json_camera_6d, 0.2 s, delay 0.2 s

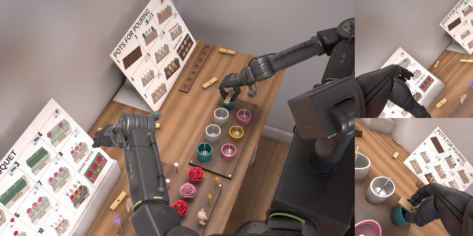R 193 -83 1438, 3 57 82, -92 -31 25, 18, tips 13 24 104, 20 55 105, 5 54 105, -8 35 47, -18 35 43. L -156 78 1019, 4 59 80, 83 43 -36, 81, tips 13 10 103, 18 -89 104, 3 -90 105, -11 -90 102, -24 -88 86. Base. Camera 1993, -4 -59 -81
{"right": {"position": [0.193, -0.083, 1.438], "rotation": [-0.395, 0.764, -0.510, -0.918, -0.309, 0.247], "gripper": 0.018, "thumb": [0.013, 0.024, 0.104], "index": [0.020, 0.055, 0.105], "middle": [0.005, 0.054, 0.105], "ring": [-0.008, 0.035, 0.047], "little": [-0.018, 0.035, 0.043]}, "left": {"position": [-0.156, 0.078, 1.019], "rotation": [0.557, -0.681, 0.475, 0.830, 0.429, -0.357], "gripper": 0.081, "thumb": [0.013, 0.010, 0.103], "index": [0.018, -0.089, 0.104], "middle": [0.003, -0.090, 0.105], "ring": [-0.011, -0.090, 0.102], "little": [-0.024, -0.088, 0.086]}, "base": [0.000, 0.000, 0.000]}

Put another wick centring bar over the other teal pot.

{"right": {"position": [0.192, -0.100, 1.416], "rotation": [-0.394, 0.764, -0.510, -0.918, -0.309, 0.247], "gripper": 0.023, "thumb": [0.013, 0.022, 0.104], "index": [0.020, 0.057, 0.105], "middle": [0.005, 0.057, 0.105], "ring": [-0.008, 0.034, 0.050], "little": [-0.018, 0.035, 0.044]}, "left": {"position": [-0.156, 0.078, 1.019], "rotation": [0.557, -0.681, 0.475, 0.830, 0.429, -0.357], "gripper": 0.081, "thumb": [0.013, 0.010, 0.103], "index": [0.018, -0.089, 0.104], "middle": [0.003, -0.090, 0.105], "ring": [-0.011, -0.090, 0.102], "little": [-0.024, -0.088, 0.086]}, "base": [0.000, 0.000, 0.000]}
